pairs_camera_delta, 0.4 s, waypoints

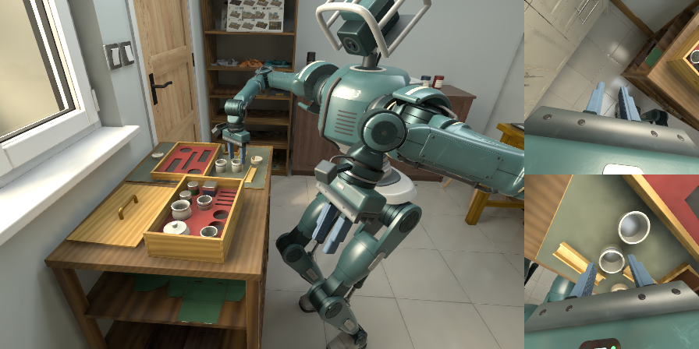R -102 -66 1172, -1 87 49, -73 -34 59, 56. L 111 116 508, -33 88 34, -37 -45 81, 26. Base. Camera 578, 1 -87 -49

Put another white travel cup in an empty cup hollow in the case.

R: position x=+0 y=+13 z=+7 rotation rx=+0.1 ry=-0.2 rz=+0.5 | base forward=+0 left=+0 turn_left=+0.0
